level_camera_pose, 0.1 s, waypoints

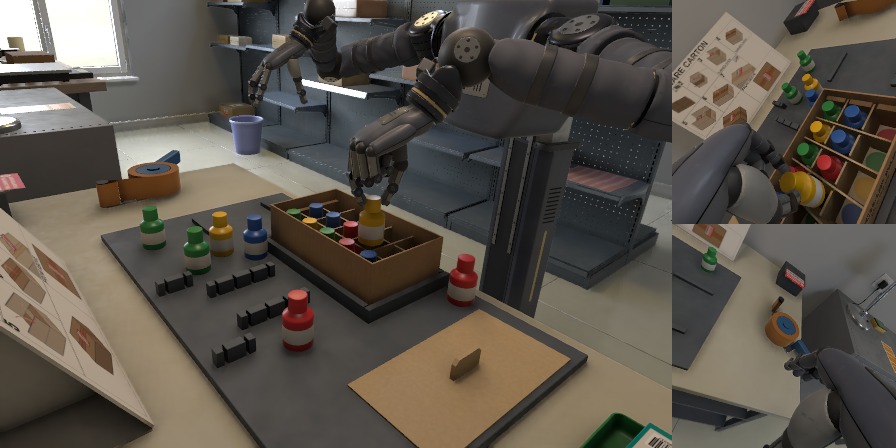R -126 195 1141, 0 100 0, -91 0 -41, 96, tips 15 -12 123, 21 106 124, 4 106 125, -13 107 122, -28 104 102. L 60 242 639, -2 100 -1, 99 2 15, 9, tips 15 -29 124, 15 -62 125, 7 -45 63, -10 -43 56, -22 -42 51. Base. Camera 386, 1 41 91, 100 -3 0
R468549535500600500409500459096t500500500i500500500m500500500r500500500l500500500 L515560410498600499599502515009t500500500i500500500m500500500r500500500l500500500 B500500500

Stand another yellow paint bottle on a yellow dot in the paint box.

L515565410498600500599502515000t501489497i502511497l501501501
